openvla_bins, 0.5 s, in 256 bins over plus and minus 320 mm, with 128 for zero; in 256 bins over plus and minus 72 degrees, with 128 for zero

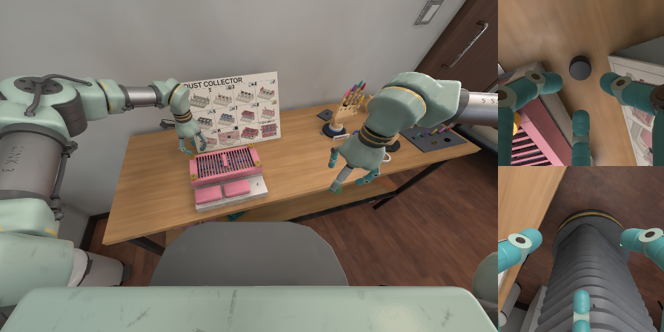R 268 33 481, 0 61 79, 26 76 -59, 80, tips 0 -48 147, 41 24 147, -42 25 147. L -230 -79 708, 0 61 79, -42 -72 55, 40, tips 0 28 147, 24 -14 147, -24 -14 147. Base. Head 0 52. Camera 590, 0 -61 -79

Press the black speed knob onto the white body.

128 128 128 128 128 128 144 128 128 128 128 128 128 128 128 128 128 139 142 128 127 129 72 128 128 128 128 128 128 128 128 128 128 128 128 128 128
